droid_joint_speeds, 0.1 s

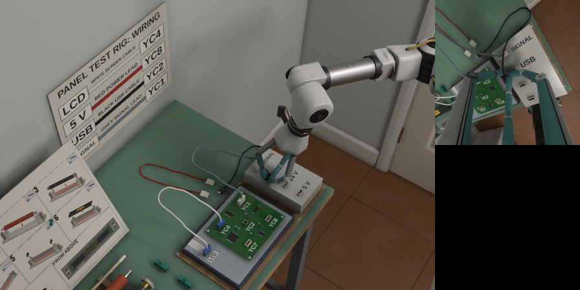R joints 63 59 -65 112 -109 80 33, 511 -196 71, 25 12 -96, -92 -26 -27, 6, tips 0 -10 201, 5 7 200, -4 7 199. Torso joints 390. Base. Camera 172 761 1437, 29 -56 -78, -89 -46 0

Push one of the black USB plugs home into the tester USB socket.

[0.00, 0.00, 0.00, 0.00, 0.00, 0.00, 0.00, 1.00, 0.000, -0.084, 0.028, 0.000, 0.000, 0.000, -0.023, 0.027, 0.017, 0.000, 0.000, 0.000, 0.00]
